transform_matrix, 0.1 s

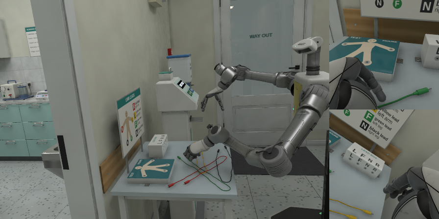R 601 -35 257, 0 0 -100, 100 0 0, 104, tips 9 -10 133, 25 112 135, 7 113 135, -11 113 131. L 696 231 44, 33 -46 -82, -81 -59 0, 9, tips 17 -33 122, 18 -69 123, 7 -47 80, -11 -43 71. Base. Camera 392 1563 652, 31 -92 -23, -95 -30 -8
right matrix: 0.000 1.000 -0.002 0.601 1.000 0.000 -0.002 -0.035 -0.002 -0.002 -1.000 0.257; gripper: 0.104; thumb: 0.009 -0.010 0.133; index: 0.025 0.112 0.135; middle: 0.007 0.113 0.135; ring: -0.011 0.113 0.131
left matrix: 0.483 -0.810 0.332 0.696 -0.664 -0.586 -0.465 0.231 0.571 0.005 -0.821 0.044; gripper: 0.009; thumb: 0.017 -0.033 0.122; index: 0.018 -0.069 0.123; middle: 0.007 -0.047 0.080; ring: -0.011 -0.043 0.071
base: 0.000 0.000 0.000

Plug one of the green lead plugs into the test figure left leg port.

left matrix: 0.480 -0.811 0.335 0.696 -0.665 -0.585 -0.464 0.230 0.572 0.000 -0.820 0.040; gripper: 0.010; thumb: 0.016 -0.032 0.122; index: 0.018 -0.069 0.124; middle: 0.007 -0.047 0.081
